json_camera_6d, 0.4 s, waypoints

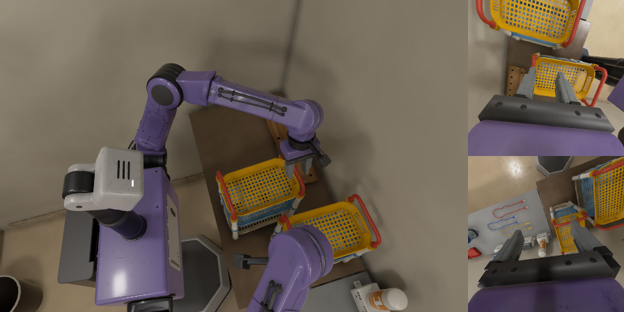R 102 245 607, 2 47 88, -15 -87 47, 94. L 183 44 831, 9 66 75, -94 30 -14, 40. Base. Camera 2051, -2 -47 -88
{"right": {"position": [0.102, 0.245, 0.607], "rotation": [-0.988, 0.144, -0.052, -0.151, -0.869, 0.471], "gripper": 0.094}, "left": {"position": [0.183, 0.044, 0.831], "rotation": [0.315, 0.693, -0.648, -0.945, 0.296, -0.143], "gripper": 0.040}, "base": [0.000, 0.000, 0.000]}

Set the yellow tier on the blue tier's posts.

{"done": true}
